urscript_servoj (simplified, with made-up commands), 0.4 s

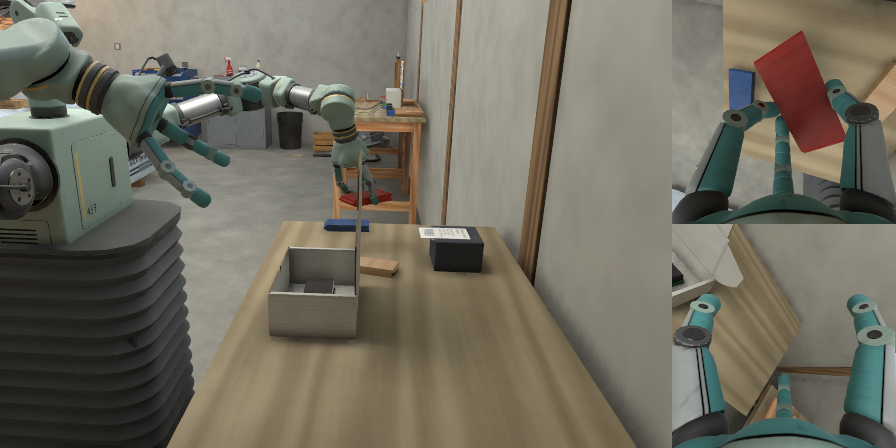R joints 3 109 33 137 -118 67 -71, 442 -310 373, 88 14 -46, 32 -89 33, 142, tips 0 -82 147, 71 41 147, -71 41 147. L joints 113 46 -113 86 -122 99 -41, 594 367 142, 22 22 -95, 65 -76 -2, 41, tips 0 60 153, 10 -8 147, -10 -8 147. Torso joints 264. Base. Camera 637 -989 503, -7 95 -31, 100 8 1
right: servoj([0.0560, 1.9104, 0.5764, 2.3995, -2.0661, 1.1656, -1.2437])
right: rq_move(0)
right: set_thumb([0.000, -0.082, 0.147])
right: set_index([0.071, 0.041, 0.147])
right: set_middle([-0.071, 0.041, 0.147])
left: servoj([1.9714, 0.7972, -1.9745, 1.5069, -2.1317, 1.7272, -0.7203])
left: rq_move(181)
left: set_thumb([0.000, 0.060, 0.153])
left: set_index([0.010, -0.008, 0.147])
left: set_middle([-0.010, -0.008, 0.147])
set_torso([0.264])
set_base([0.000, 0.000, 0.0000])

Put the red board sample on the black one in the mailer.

right: servoj([0.0550, 1.9109, 0.5764, 2.3989, -2.0664, 1.1647, -1.2434])
left: servoj([1.9968, 0.7775, -1.9125, 1.7486, -1.9855, 1.6938, -1.0302])
left: rq_move(208)
left: set_thumb([0.000, 0.048, 0.153])
left: set_index([0.008, 0.000, 0.144])
left: set_middle([-0.008, 0.000, 0.145])
set_base([0.000, 0.000, 0.0003])
